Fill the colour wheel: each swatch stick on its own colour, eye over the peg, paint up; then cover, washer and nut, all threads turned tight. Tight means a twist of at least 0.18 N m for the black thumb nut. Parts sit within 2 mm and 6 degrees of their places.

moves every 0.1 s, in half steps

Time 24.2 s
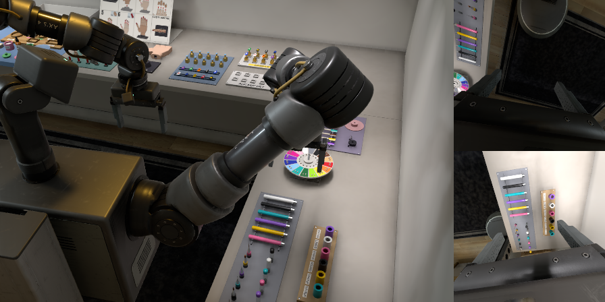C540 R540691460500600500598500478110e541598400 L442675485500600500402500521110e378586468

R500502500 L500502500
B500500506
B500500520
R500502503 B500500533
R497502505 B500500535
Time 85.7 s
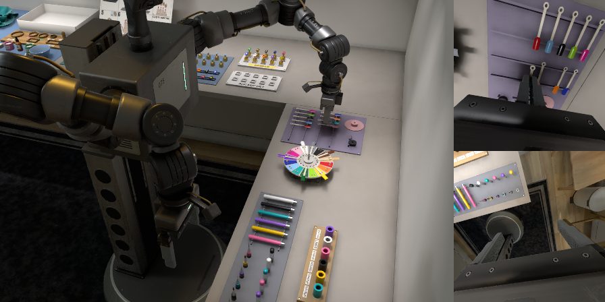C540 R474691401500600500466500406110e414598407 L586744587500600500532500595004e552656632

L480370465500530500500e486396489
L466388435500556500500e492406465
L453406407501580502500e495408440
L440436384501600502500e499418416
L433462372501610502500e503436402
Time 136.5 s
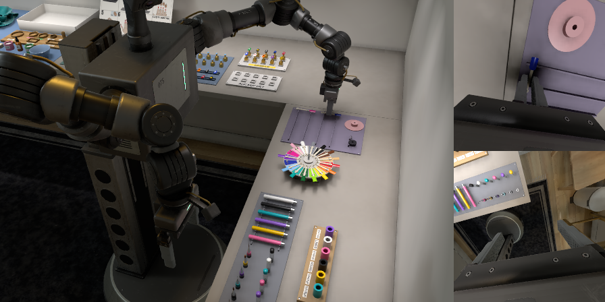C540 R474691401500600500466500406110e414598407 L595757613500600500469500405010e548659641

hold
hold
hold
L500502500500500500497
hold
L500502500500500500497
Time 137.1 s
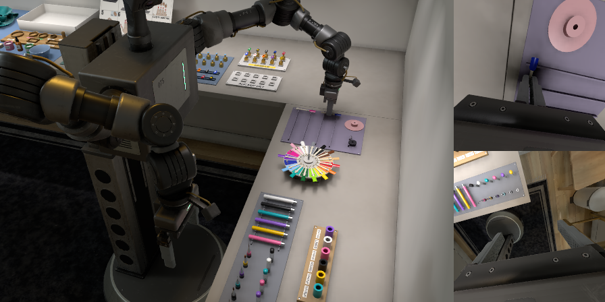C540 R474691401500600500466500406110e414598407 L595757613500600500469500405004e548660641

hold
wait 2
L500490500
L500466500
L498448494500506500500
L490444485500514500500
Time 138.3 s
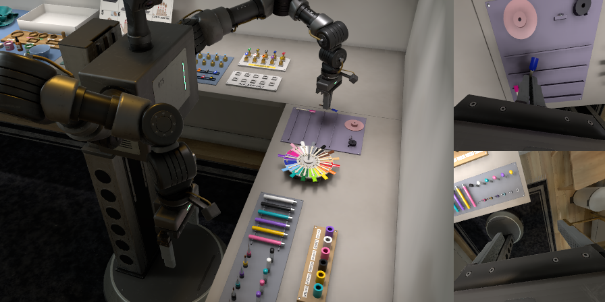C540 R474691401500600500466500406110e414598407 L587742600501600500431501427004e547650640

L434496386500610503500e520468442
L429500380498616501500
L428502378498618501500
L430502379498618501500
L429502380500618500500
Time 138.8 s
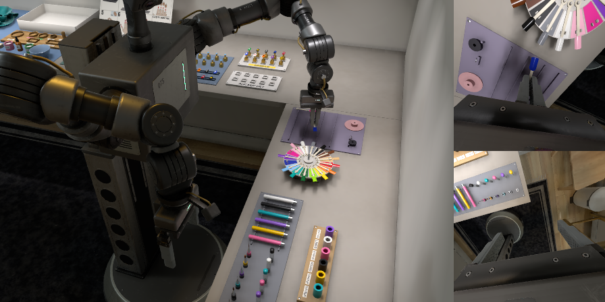C540 R474691401500600500466500406110e414598407 L571741572500600500401500514004e553645623

L428504378500618500500e519478392
L430506379500618500500e513478382
L433512385500614503500
L439516395500602503500
L447518412498586501500
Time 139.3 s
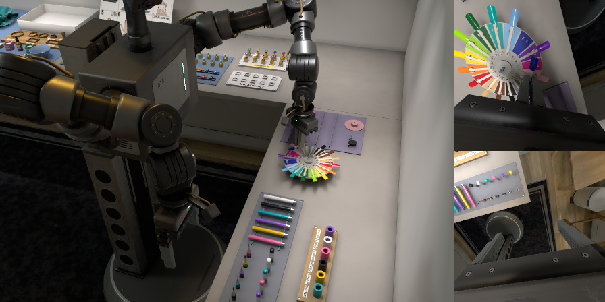C540 R474691400500600500466500406110e414598407 L555743544500600501454499589004e557642595

L459520430499570498500
L471518451500550500500
L483514470500530500500
L492510483498516501500
hold
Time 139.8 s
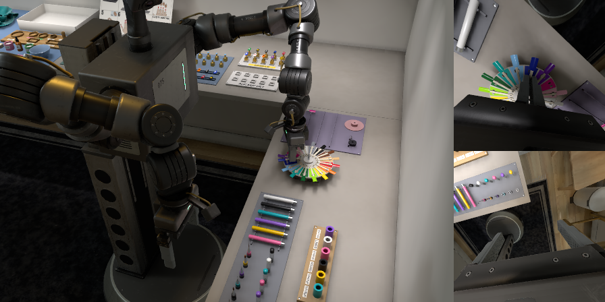C540 R474691400500600500466500406110e414598407 L548746532500600500492500600004e556644583

hold
hold
hold
L500506500
L500510503
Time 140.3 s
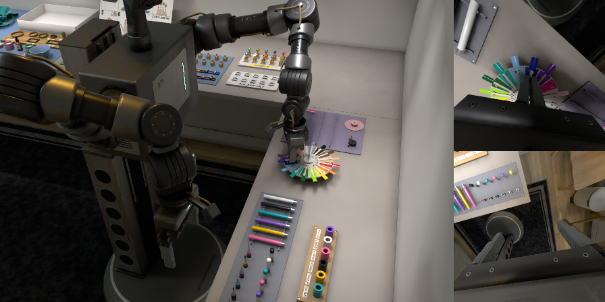C540 R474691401500600500466500406110e414598407 L548747532500600500493500600004e556644583

L500514503
L501514502
L500510500
hold
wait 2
L500502500500500500510
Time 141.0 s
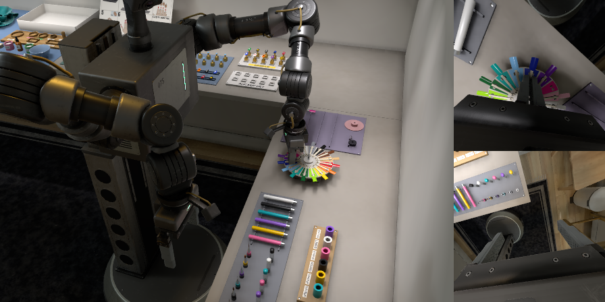C540 R474691401500600500466500406110e414598407 L548749532500600500493500600004e557646582

L500502500500500500506
hold
hold
hold
hold
L501498502
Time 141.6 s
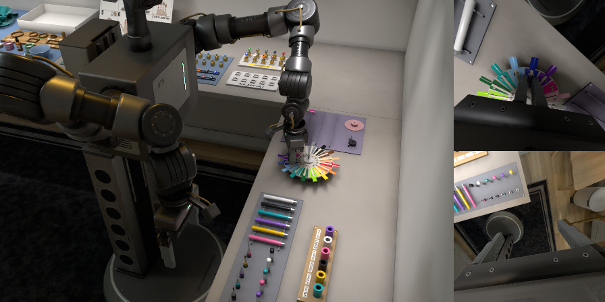C540 R474691401500600500466500406110e414598407 L548749532500600500493500600010e557646582

L501492502
L502486506500494500500
L503484516500486500500
L508486532500472500500
L513488551500454500500e500482551
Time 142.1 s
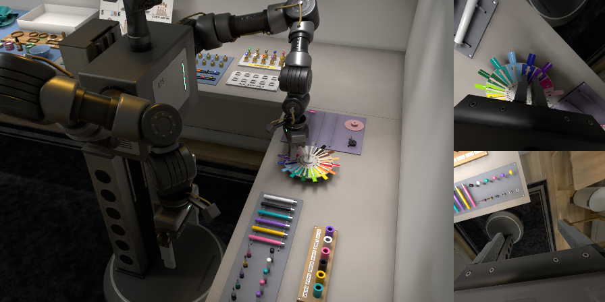C540 R474691401500600500466500406110e414598407 L549745535500600500484500599010e557644586

L521492573500434500500
L527494597500416500500
L530498614500400500500
L532500626500390500500
L534502632500384500500e477504631
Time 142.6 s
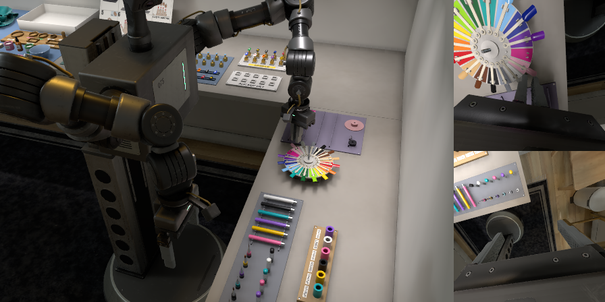C540 R474691401500600500466500406110e414598407 L555744558500600499423500564010e556644611

L535502636500380500500
L534502632500382500500
L536502633501380502500
L536506633501382502500
L536514633503382500500e446518602
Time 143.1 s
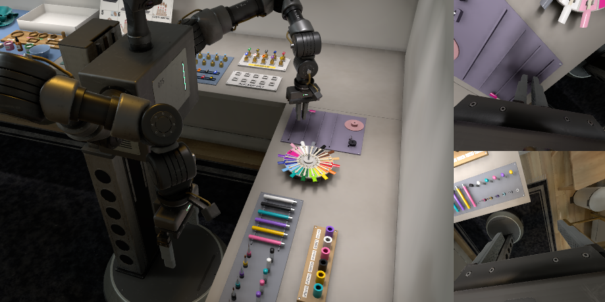C540 R474691401500600500466500406110e414598407 L563744590500600499405499470010e546648642

L532524626502388499500e448524588
L530530614502398499500e452530575
L525536598500414500500e461542557
L520540576500432500500
L514538553502452499500
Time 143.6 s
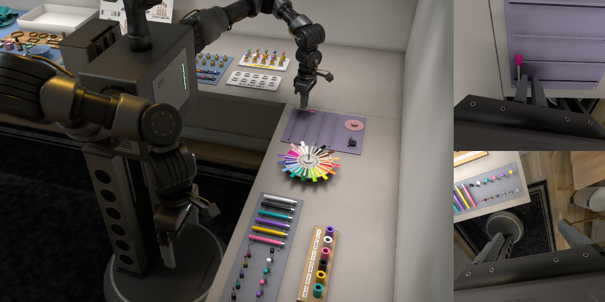C540 R474691401500600500466500406110e414598407 L570751617500600499455499410010e535656659

L508530532502470499500
L504518517502484499500
hold
hold
hold
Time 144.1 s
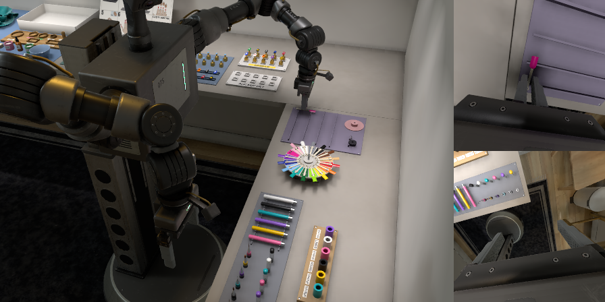C540 R474691401500600500466500406110e414598407 L571754621500600500469500405010e534658661

L499508498
L499512498
L499516498
L500516500
L500512500
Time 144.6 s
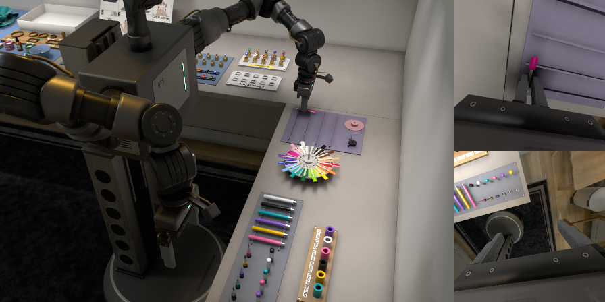C540 R474691401500600500466500406110e414598407 L571757621500600500469500405010e534659660

hold
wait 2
L500502500500500500497
hold
L500502500500500500497
L500502500500500500497
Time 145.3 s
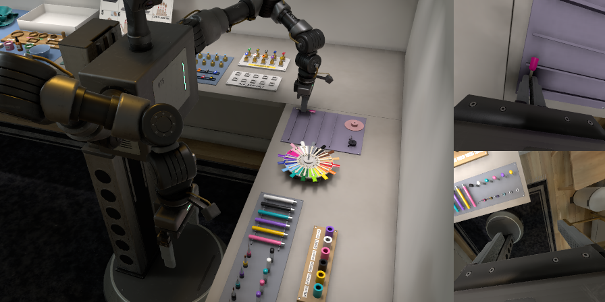C540 R474691401500600500466500406110e414598407 L571757621500600500469500405004e534660660

hold
hold
L500490500
L499468498
L498452494500494500500
L497448487500486500500
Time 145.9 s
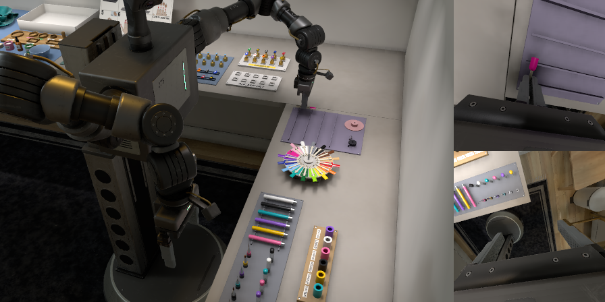C540 R474691401500600500466500406110e414598407 L571752621500600500470500405004e533658661

L493454472500472500500
L489462455501454502500
L484470433500434503500
L479480414498416501500
L475490399500400500500
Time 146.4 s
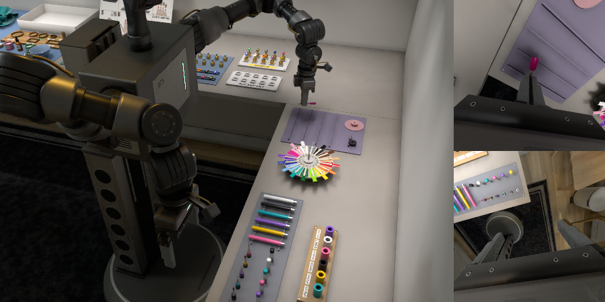C540 R474691401500600500466500406110e414598407 L568743608500600500512500401004e537654656

L472498389500390500500
L470502386500384500500e553494416
L470502383498380501500e550478406
L470502383498380501500e547472395
L471502382500380500500e544482395
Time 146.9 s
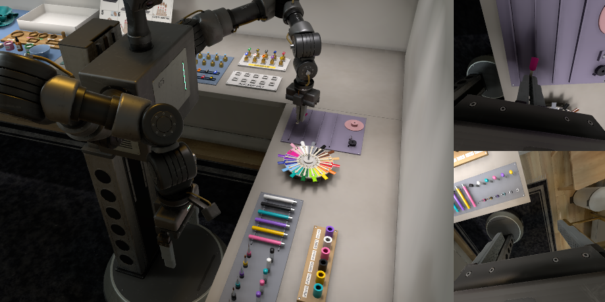C540 R474691401500600500466500406110e414598407 L561742581500600500588500452004e550651635

L469502381500380500500e539494389
L470506383500380500500e532492387
L472510389497384500500e522482387
L474514398497394500500
L479514414498410501500
